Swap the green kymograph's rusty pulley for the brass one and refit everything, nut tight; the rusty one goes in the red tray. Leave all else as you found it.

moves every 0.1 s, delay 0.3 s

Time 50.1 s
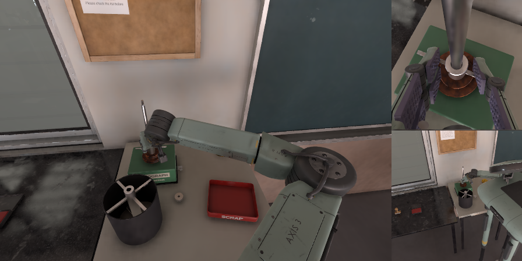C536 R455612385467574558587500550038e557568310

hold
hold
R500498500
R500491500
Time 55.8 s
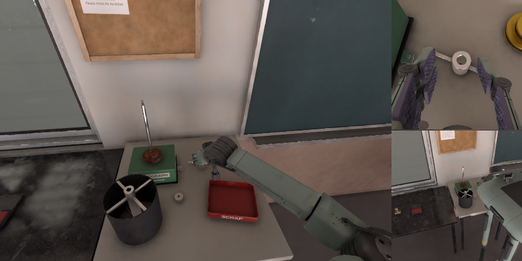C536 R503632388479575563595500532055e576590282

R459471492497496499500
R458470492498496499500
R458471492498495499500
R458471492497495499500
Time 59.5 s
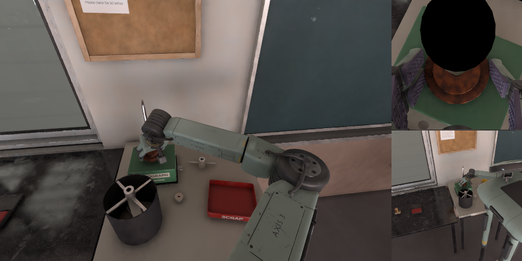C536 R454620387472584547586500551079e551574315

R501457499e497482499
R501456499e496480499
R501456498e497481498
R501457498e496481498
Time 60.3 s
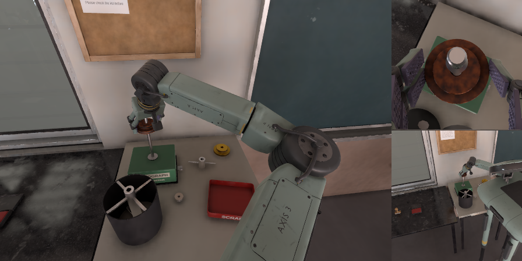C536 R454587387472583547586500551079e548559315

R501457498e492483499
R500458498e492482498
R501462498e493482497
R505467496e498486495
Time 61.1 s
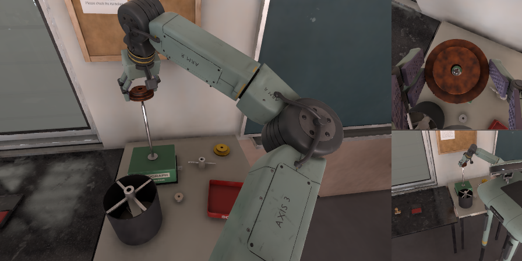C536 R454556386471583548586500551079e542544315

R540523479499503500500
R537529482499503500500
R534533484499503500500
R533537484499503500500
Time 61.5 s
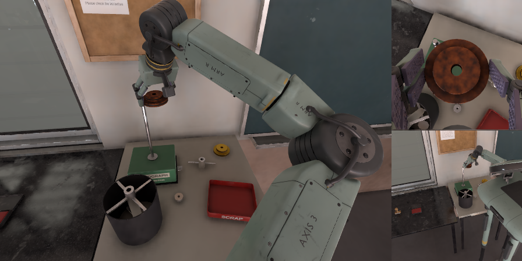C536 R468560380472582550588501548079e554549306

R532538483499503501500
R532538483499503501500
R531536484499503500500
R531536484499503500500
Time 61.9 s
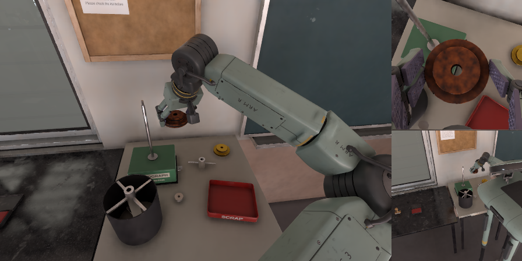C536 R484575373474583550590501544079e568559295

R531537484499503500500
R532537484500503501500
R532537484500503501500
R531536485499503500500
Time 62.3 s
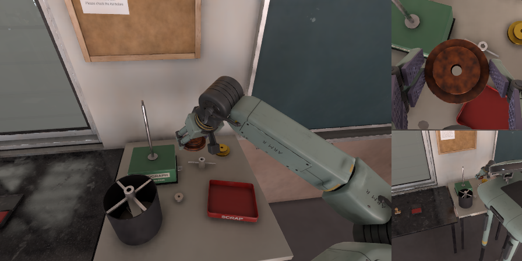C536 R498592366476583551592502540079e577573280

R531536484499503500500
R531536484500503500500
R530535484500503500500
R529534485499503501500
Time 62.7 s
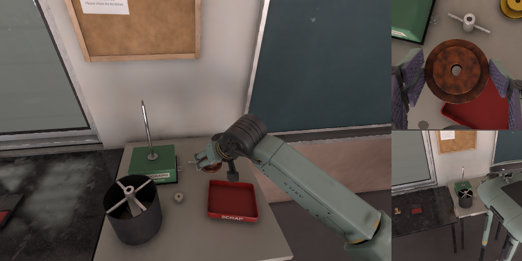C536 R512609360478583552594503535079e582587263

R526530487499503501500
R519521490
R512514493
R506505496
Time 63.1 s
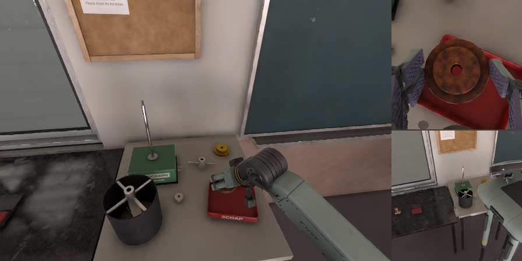C536 R525626353479583552595504531079e582599246

R502500498
hold
hold
hold
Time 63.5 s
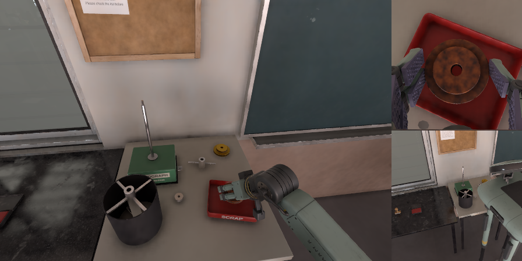C536 R531633350480583552595505530079e581603238

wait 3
R499507500500502500500
R498516501e496514500
R498521501500501501500e495517497
R500521500
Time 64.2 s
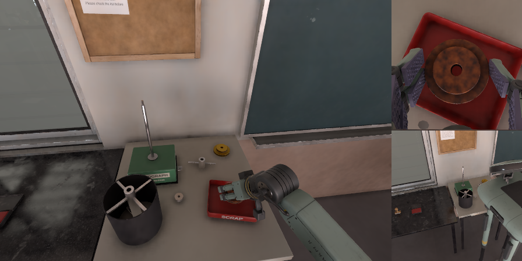C536 R531634350480583552596505529079e581603238

R501515499
R500508499
hold
R500501499500501500510
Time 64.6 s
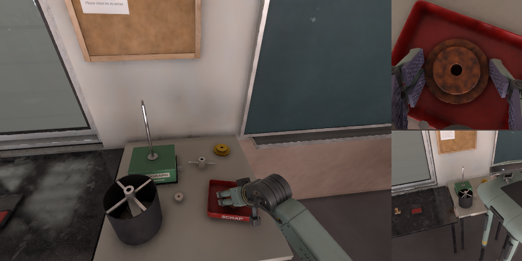C536 R530643351480583552596506528079e579609238

hold
R500500500500500500500
hold
hold
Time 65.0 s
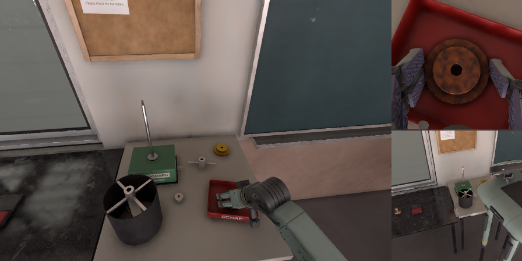C536 R530645351481583553596505527079e578610237

hold
hold
hold
hold
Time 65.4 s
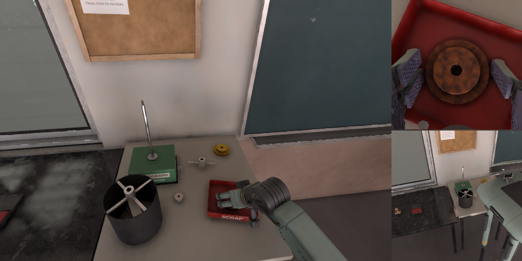C536 R530644351481583553596505527088e578610237

hold
R500493500
R500485501500500500509
R500479505499501499500
R500477511498502499500
R500481522496503499500
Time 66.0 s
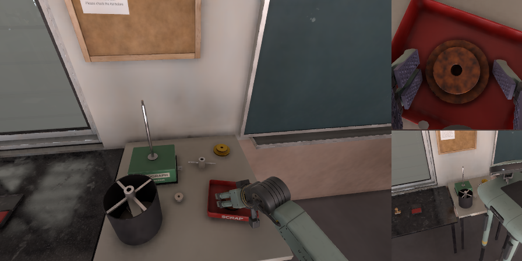C536 R530643351480583553596505527089e579609237

R500487531495504499500e504484545
R499493540494506499500
R499499546493507498500
R500502547492507498500
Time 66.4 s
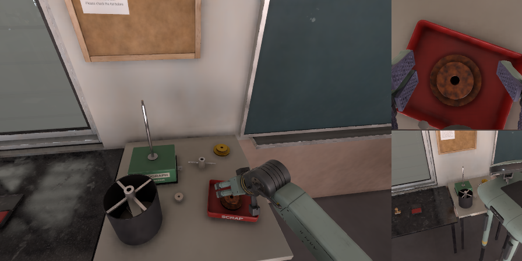C536 R530634356483585550597505524098e581602247

R500502548492507498500
R499502548493508498500
R499502547493508497500e477488553
R500502548493507497500
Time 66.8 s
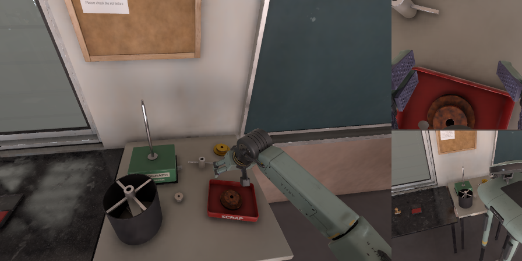C536 R530633375489590542599505514098e579593271

R500502548493507498500
R500502544493507498500
R500502538494506498500
R501502528496504498500
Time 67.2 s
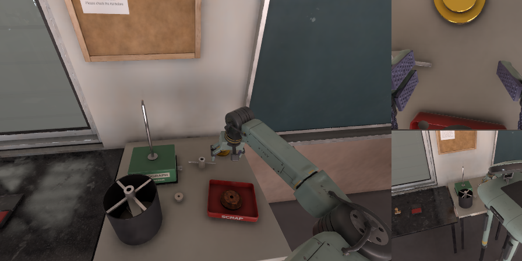C536 R529634396496595531600503503098e569587296

R501501518498503498500
R502501509
hold
hold
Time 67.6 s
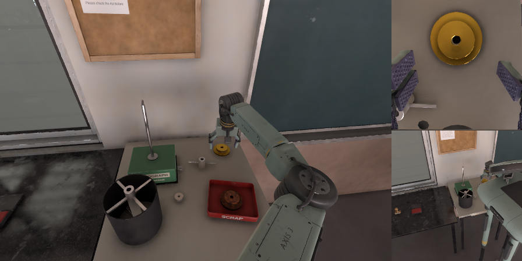C536 R528635413500598521600501494098e554583313

hold
hold
hold
R501501500
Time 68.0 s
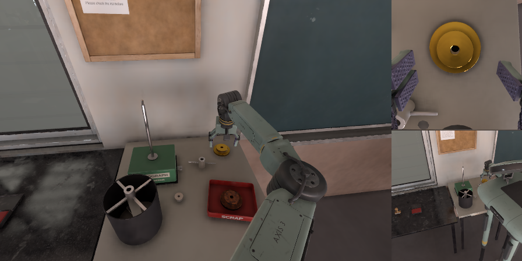C536 R529635415502598521600500493098e552582315

hold
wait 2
R500506504
R499513507
R498519509
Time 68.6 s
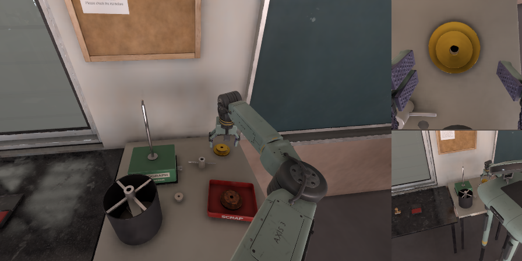C536 R529635415502598521600500493098e552582315

R499521510
R500519507
R500514505500500500500
R500508502
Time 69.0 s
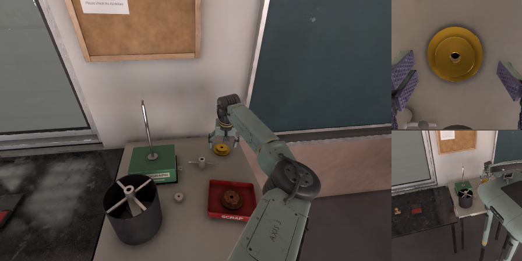C536 R529640417502598521600500493098e550584317

hold
hold
R500499500500500500468
hold
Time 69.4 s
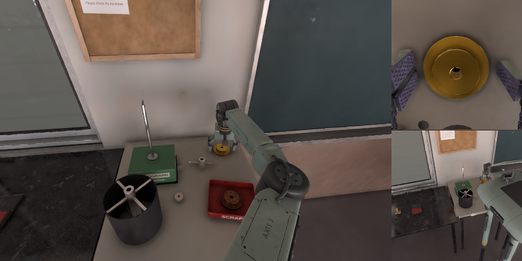C536 R529646420502598521600500493098e547587319

hold
hold
hold
hold
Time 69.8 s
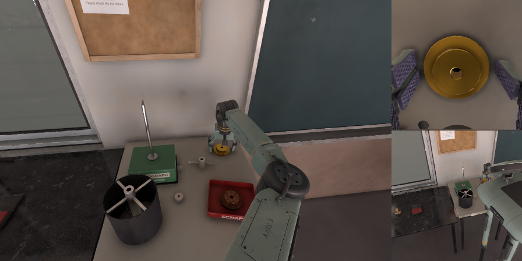C536 R528646420502598521600500493091e547587319

hold
hold
hold
hold
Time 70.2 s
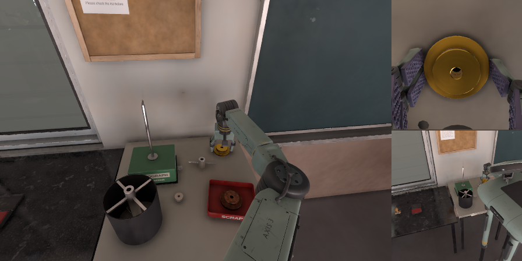C536 R528646420502598521600500493079e547587319

R500491500
R499481499
R494470498501498500500
R489461495501497500500
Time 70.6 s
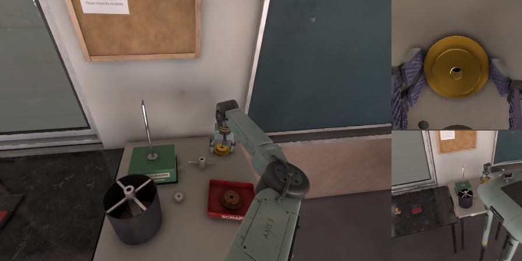C536 R528646420502598521600500493079e547587319

R481456492500495500500
R476454490500494500500e501483499
R472454489500493500500e498484501
R472454489500493500500e497480501
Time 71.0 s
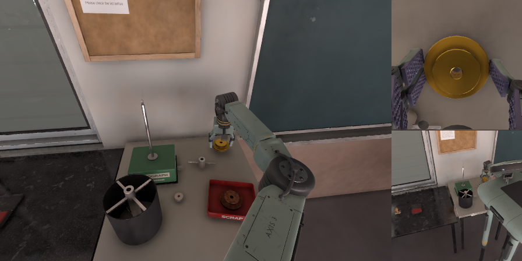C536 R526636418501598521600500495079e548582318

R473454488499493500500e494477503
R472452488499493501500e493476502
R472453488500493500500
R472453489500493500500
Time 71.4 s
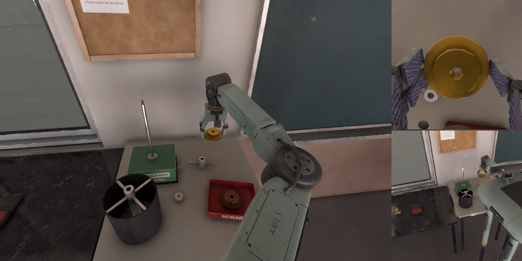C536 R515617414499598521600500505079e548574318

R473454489500493500500
R473454489500493500500
R472453488500492500500
R472453488500493500500
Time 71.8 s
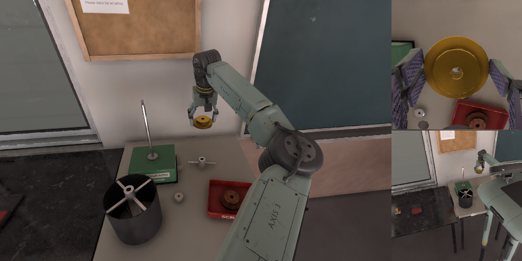C536 R503597409497598520599500516079e544563319

R472454488500493500500
R474455489500493500500
R473454489500493500500
R472455488501493500500
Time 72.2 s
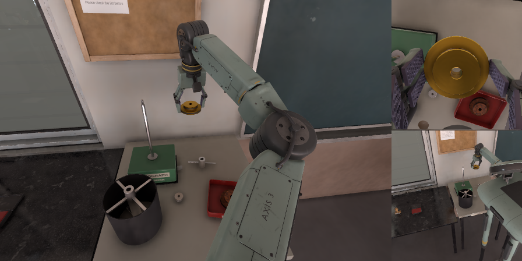C536 R491577404495598520596500527079e538553321

R471462487501493500500
R469471486500493500500
R465487485500493500500
R462501484500493500500
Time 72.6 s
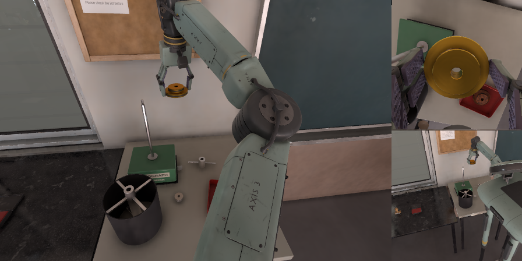C536 R479558399493598519593500537079e528542322

R463510484500494500500
R467513486500495501500
R479512491500497501500
R490510495500498500500
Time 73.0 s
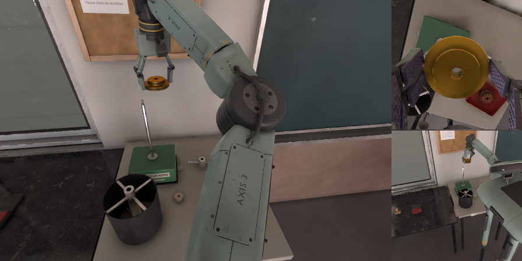C536 R464552392491598519589499546079e521539323

R497505498
hold
hold
hold
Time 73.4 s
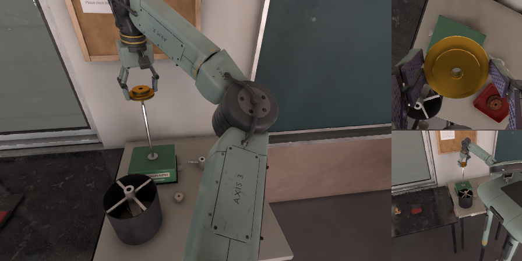C536 R454558388490598518586499551079e520542324

hold
hold
R500496499
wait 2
R500498500
hold
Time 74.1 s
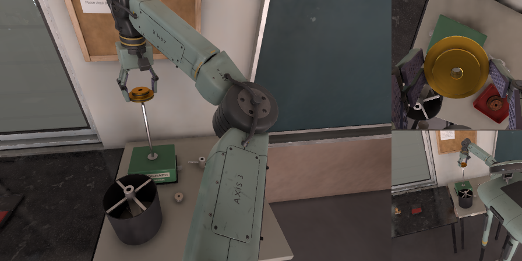C536 R453559388490598518586500551079e520542324

R500501499
R501507499
R501511499
R501512500
R500512500
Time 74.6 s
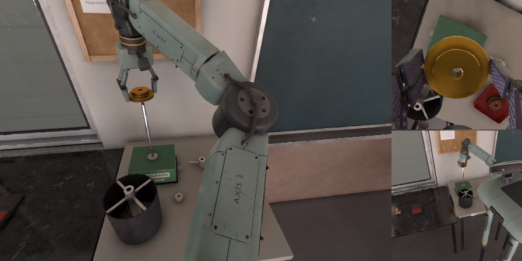C536 R453559388490598518586499551079e520542325

R500514499
R500515499500500501500
R500517499502500502500
R501517500505500503500
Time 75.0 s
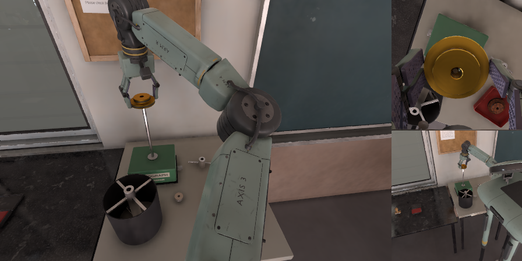C536 R454565388490598518586499551079e522545325

R501518500508500505500e523520497
R501515499510500506500
R501514499510500507500
R501515499510500507500
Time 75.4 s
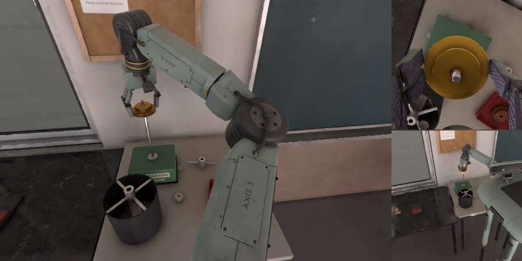C536 R453574388487597522586500551079e528551325

R501516499511500506500
R501517499510500506500
R501520499508500505500
R501527499505499504500
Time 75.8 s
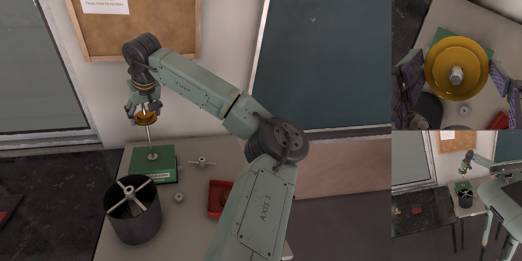C536 R454581387478590537586500551079e539560322

R501535499
R500539500
R500541499
R501541499
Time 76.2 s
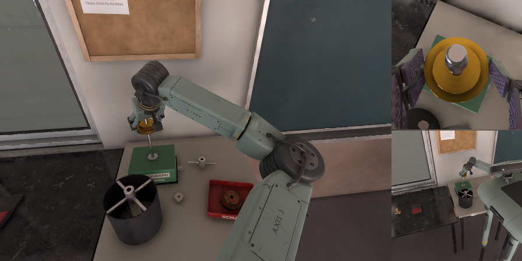C536 R454592387471583547586500551079e548570318

R501541499e503525497
R501535499e502524497
R501529499
R501518499
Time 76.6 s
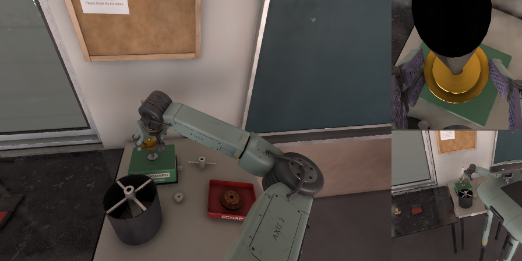C536 R454610387471583547586501552079e550580317

R500510499
R500504500
hold
R500501500501500499515
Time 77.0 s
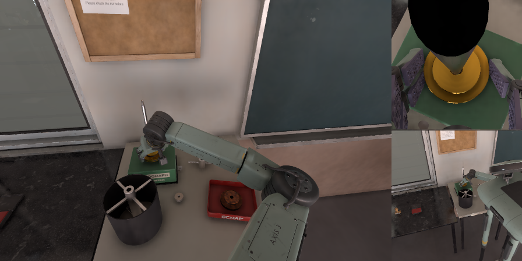C536 R454624387471583547586501552079e551588316

hold
R500501499500500500500
hold
hold
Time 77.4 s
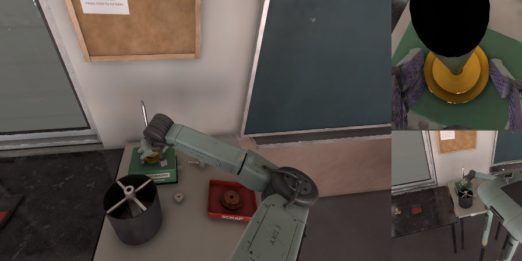C536 R454625387471583548586500552080e551589316

R500500500
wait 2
R504496494
R508491486
R511483481500501500500
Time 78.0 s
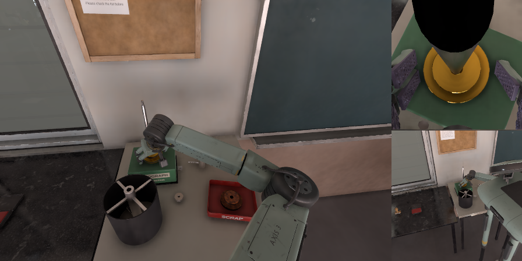C536 R454625387471583548586500552094e551589316

R512477479500501500460
R511469482501502500460
R508463488501503501460
R508463495501503501460e504484497
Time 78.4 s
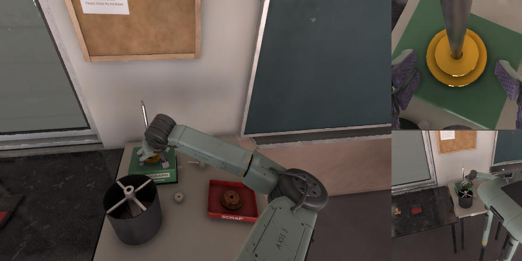C536 R457621382471583548586500551094e554587313

R511471500502503501465e503490496
R520489502502504501500
R530506503502505501500
R536520504502504501500
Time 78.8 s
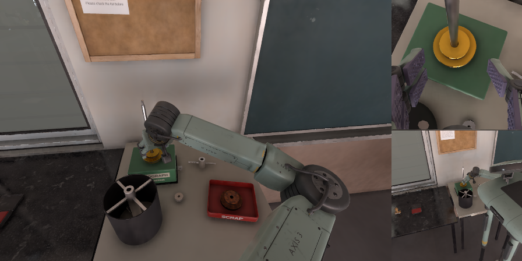C536 R461606376472581551588500548072e558579310

R540526505503504501500
R541529504503504501500
R541529504502504501500e517526467
R541528505502505501500e514527467
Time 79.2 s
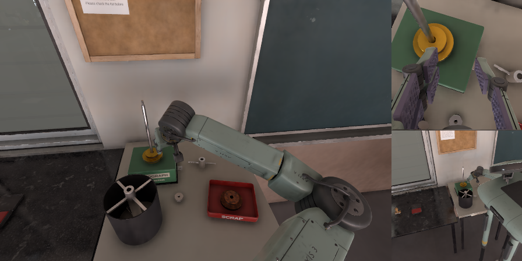C536 R473607378474579555591500542046e565583302

R541528505502505501500
R537526503502504500500
R533523503502503500500
R525517502502503500500
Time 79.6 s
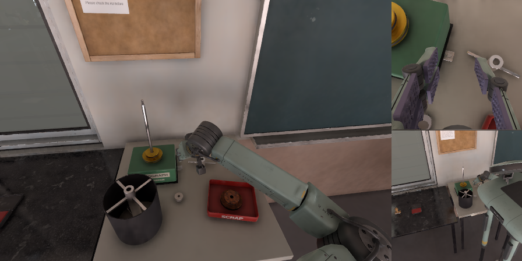C536 R492620380477577560593500536046e573594287

R517511501
R508506501
hold
hold
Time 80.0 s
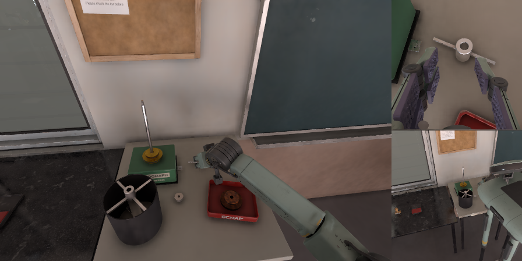C536 R506630381479574564595500531046e577601275

hold
hold
R498504506500500501500
R495508513
R494512518e492508516
